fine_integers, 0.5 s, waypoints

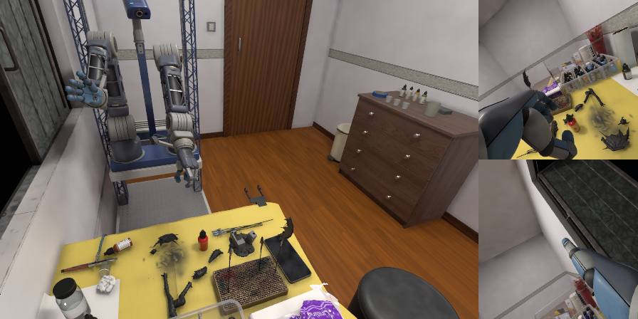R 675 -102 1178, 69 71 13, 63 -68 38, 24, tips 47 87 62, 22 118 84, 4 129 86, -15 122 81. L 774 64 898, 35 -26 -90, -90 -35 -24, 28, tips 13 -11 90, 13 -67 91, 5 -36 62, -8 -34 55. Camera 1423 0 1393, -79 31 -52, 33 94 4
67473,-10231,117786,-15654,-10658,-21074,2373,4673,8725,6244,2194,11841,8420,387,12875,8559,-1495,12207,8149,77404,6443,89824,24772,-17830,6959,2810,1310,-1112,9042,1294,-6739,9150,494,-3624,6236,-847,-3408,5533

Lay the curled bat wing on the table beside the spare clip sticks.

67478,-10256,117777,-15639,-10667,-21081,2400,4632,8686,6246,2205,12041,8128,414,12836,8583,-1508,12129,8187,82193,579,76491,23641,-21217,-633,2819,1301,-1088,9027,1261,-6740,9121,495,-3625,6247,-845,-3405,5457
